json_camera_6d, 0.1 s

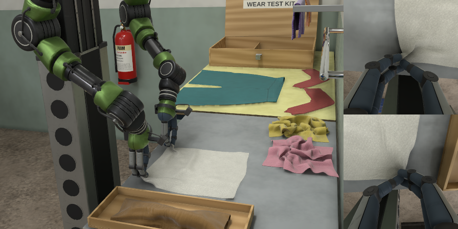R -86 171 1246, 5 94 34, -32 34 -88, 0, tips 0 -2 141, 12 2 144, -12 4 145. L -10 94 1451, 5 94 34, -33 33 -88, 0, tips 0 6 145, 12 -6 147, -12 3 145. Base. Camera 1405, -5 -94 -34
{"right": {"position": [-0.086, 0.171, 1.246], "rotation": [0.945, 0.065, -0.321, -0.323, 0.339, -0.884], "gripper": 0.000, "thumb": [0.000, -0.002, 0.141], "index": [0.012, 0.002, 0.144], "middle": [-0.012, 0.004, 0.145]}, "left": {"position": [-0.010, 0.094, 1.451], "rotation": [0.944, 0.065, -0.323, -0.326, 0.333, -0.885], "gripper": 0.000, "thumb": [0.000, 0.006, 0.145], "index": [0.012, -0.006, 0.147], "middle": [-0.012, 0.003, 0.145]}, "base": [0.000, 0.000, 0.000]}

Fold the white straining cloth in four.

{"right": {"position": [-0.089, 0.172, 1.244], "rotation": [0.945, 0.065, -0.321, -0.323, 0.339, -0.884], "gripper": 0.013, "thumb": [0.000, -0.018, 0.145], "index": [0.012, 0.018, 0.146], "middle": [-0.012, 0.019, 0.146]}, "left": {"position": [-0.011, 0.093, 1.453], "rotation": [0.944, 0.065, -0.323, -0.326, 0.333, -0.885], "gripper": 0.011, "thumb": [0.000, 0.019, 0.145], "index": [0.012, -0.019, 0.146], "middle": [-0.012, -0.016, 0.147]}, "base": [0.000, 0.000, 0.000]}
